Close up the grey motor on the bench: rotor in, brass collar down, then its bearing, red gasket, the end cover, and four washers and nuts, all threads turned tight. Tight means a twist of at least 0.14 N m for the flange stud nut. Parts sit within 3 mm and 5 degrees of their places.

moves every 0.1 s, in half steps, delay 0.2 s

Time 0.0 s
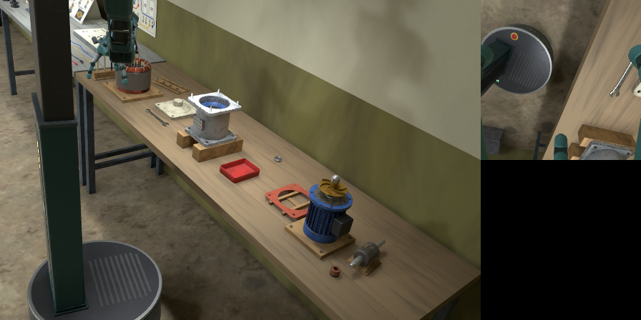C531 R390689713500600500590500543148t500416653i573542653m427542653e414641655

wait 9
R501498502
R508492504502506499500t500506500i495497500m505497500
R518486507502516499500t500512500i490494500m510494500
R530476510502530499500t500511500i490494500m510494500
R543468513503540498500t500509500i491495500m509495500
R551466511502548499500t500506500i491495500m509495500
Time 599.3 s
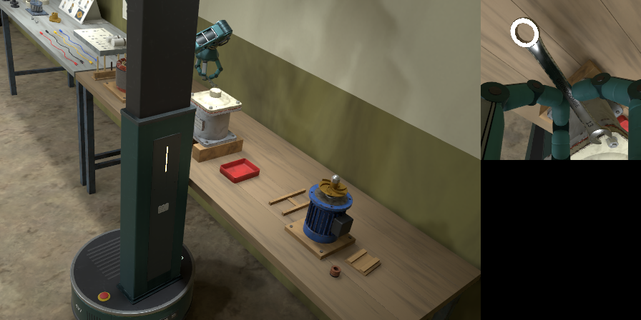C531 R487689733504600501578497437007t500493637i518511637m494504637e451643678

R507498500502508499500
R507500500500506500500
R507500500500506500500
R507498500502508499500
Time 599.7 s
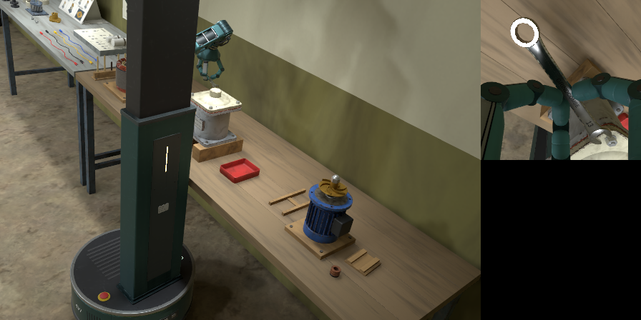C531 R489688733505600501574497433007t500493637i518511637m494504637e451643677

R506498501502508499500
R507500500500508497500
R507500500500508497500
R507500500502506499500
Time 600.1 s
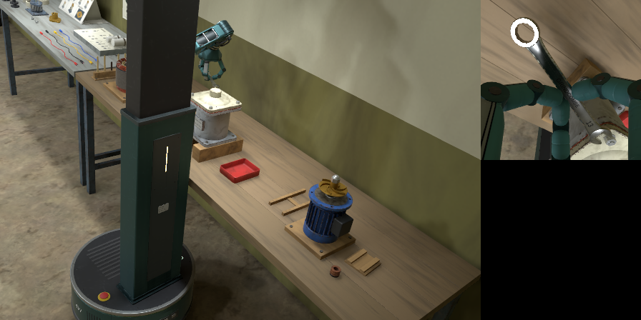C531 R490688733505600501571497429007t500493637i518511637m494504637e451643677

R507500500500506500500
R507500500500508500500
R508498501502508499500
R507498500502506499500
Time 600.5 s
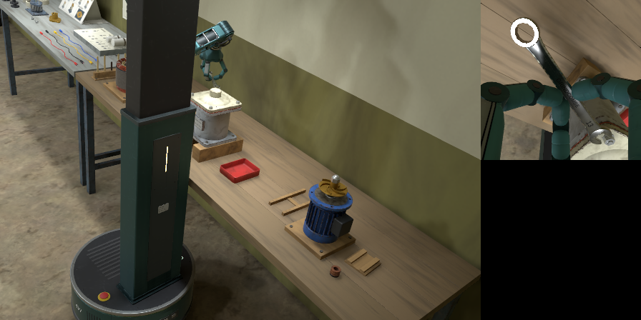C531 R492689733506600501566496425007t500493637i518511637m494504637e451643677

R506500498500506497500
R505500496
R504500495500502500500
R504500492
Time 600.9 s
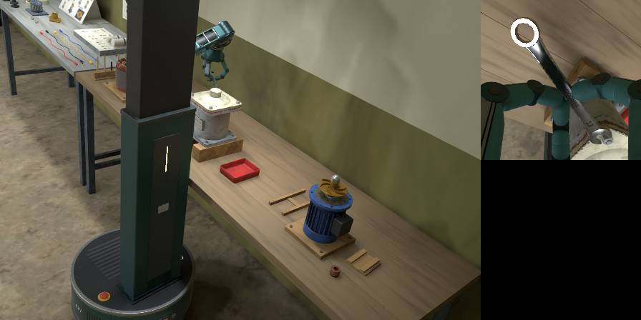C531 R494689733508600501562496422007t500493637i518511637m494504637e451643676

R502500493
R502498496
hold
hold
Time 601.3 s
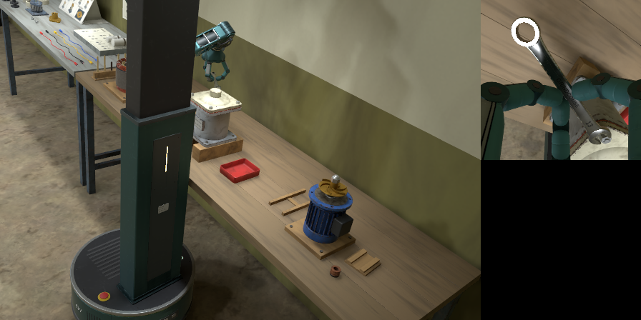C531 R494689732507600501562497422007t500493637i518511637m494504637e451643675

R500500497
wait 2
R498500504498500501500
R494500512498500504500
R492498516498500504500
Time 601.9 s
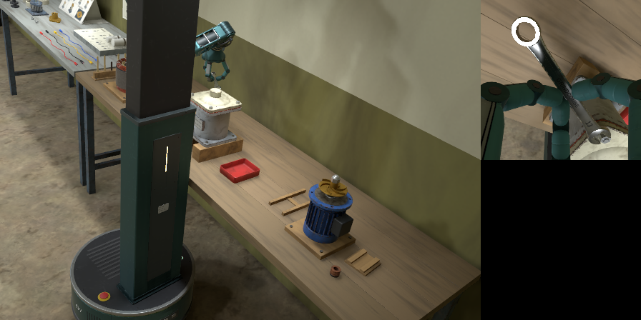C531 R495688732507600501562496422007t500493637i518511637m494504637e452643675

R494498515498500504500
R496500511
hold
hold
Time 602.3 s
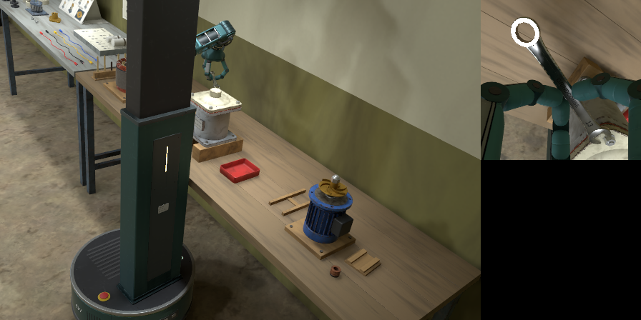C531 R493688734504600499562497422007t500493637i518511637m494504637e453642678

hold
R502498499500502500500
R504500499500504500500
R507500500500506500500
R506500498500506500500
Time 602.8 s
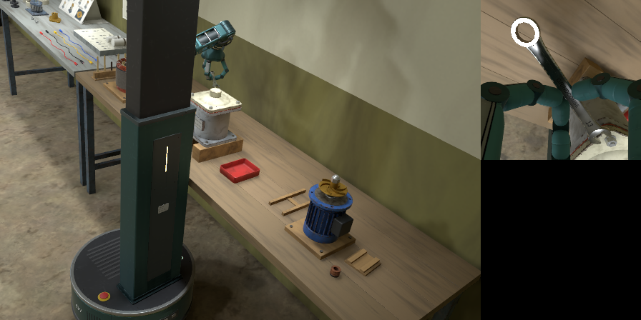C531 R493689735504600499562497421007t500493637i518511637m494504637e453642678

R506498498502508499500
R507498500502508499500
R507500500499508498500
R507500500499508498500
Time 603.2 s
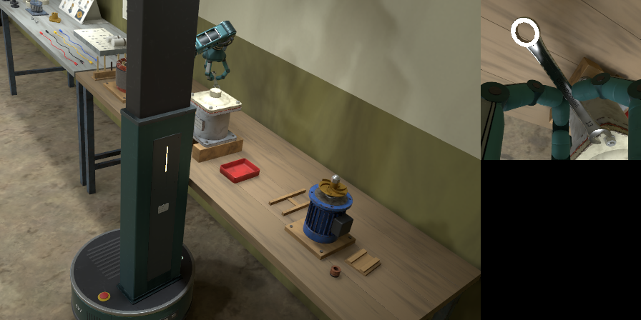C531 R495689735504600500558497418007t500493637i518511637m494504637e453642678

R507498500502506499500
R506498498502506499500
R506500498500508500500
R506500498500508500500
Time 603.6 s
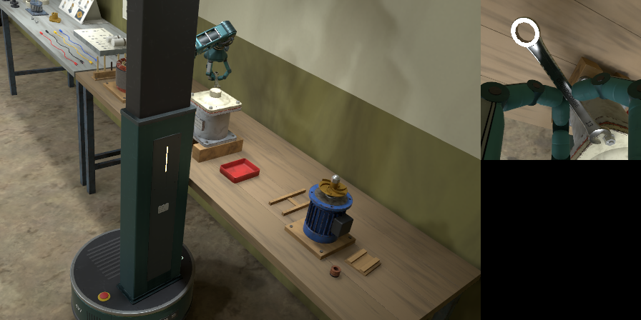C531 R496689735505600499554497416007t500493637i518511637m494504637e453642678

R507498500500508497500
R507498500500508497500
R507500500500506500500
R507500500500506500500
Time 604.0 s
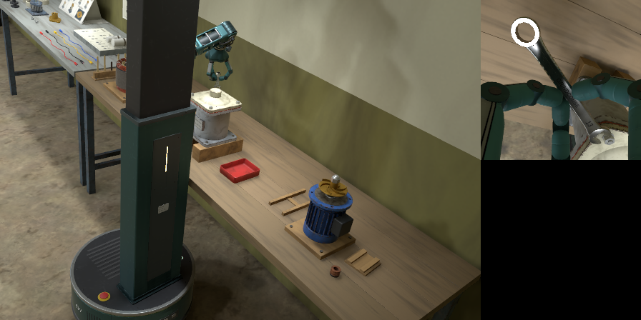C531 R498688734506600499548497412007t500493637i518511637m494504637e453642677

R507498500502508499500
R506498498502508499500
R506500498499508498500
R507500500499506498500
